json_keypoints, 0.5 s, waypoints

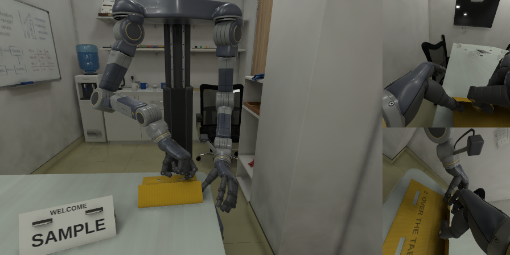R 435 -38 46, 30 -11 -95, 34 94 0, 27, tips 16 18 106, 16 76 107, 6 44 74, -10 41 66, -21 39 59. L 517 52 25, 49 -59 -64, -87 -36 -34, 96, tips 28 12 123, 21 -106 124, 4 -106 125, -13 -107 122, -28 -104 102. Base. Camera 1019 -70 421, -94 12 -31, 13 99 1
{"right": {"points": [398.8, -25.1, 160.1, 426.6, -60.5, 46.4, 442.7, -16.3, 46.3], "thumb": [15.9, 17.7, 106.3], "index": [16.2, 76.1, 107.2], "middle": [5.9, 43.5, 74.1], "ring": [-9.8, 40.5, 66.5], "little": [-21.0, 39.4, 59.3]}, "left": {"points": [458.2, 123.5, 101.0, 466.9, 31.6, 4.8, 567.8, 73.0, 44.4], "thumb": [27.9, 12.4, 123.0], "index": [21.1, -105.7, 124.2], "middle": [4.0, -106.2, 125.3], "ring": [-12.6, -106.9, 121.5], "little": [-28.1, -104.4, 102.2]}, "base": [0.0, 0.0, 0.000]}

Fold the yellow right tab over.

{"right": {"points": [379.3, -25.1, 161.8, 405.4, -63.4, 48.7, 421.2, -20.2, 47.1], "thumb": [15.8, 17.5, 106.0], "index": [15.5, 76.2, 107.6], "middle": [6.0, 43.5, 74.5], "ring": [-10.0, 39.6, 66.3], "little": [-20.9, 38.7, 59.5]}, "left": {"points": [455.6, 123.5, 85.8, 465.1, 36.2, -14.4, 565.7, 74.9, 28.5], "thumb": [-3.3, 17.4, 117.0], "index": [21.1, -105.6, 124.2]}, "base": [0.7, -0.9, 0.000]}
